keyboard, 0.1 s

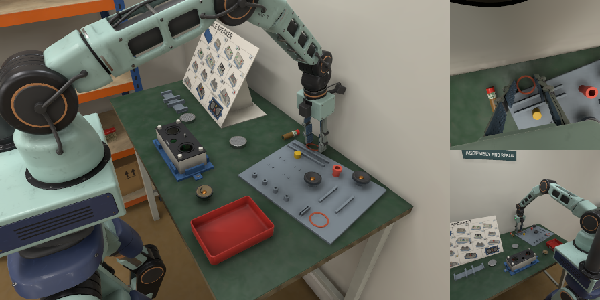R 270 608 808, 16 99 6, 54 -3 -84, 47. Base. Camera 635, -2 62 79, 100 3 0

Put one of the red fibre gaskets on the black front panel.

> a2 r6 x2
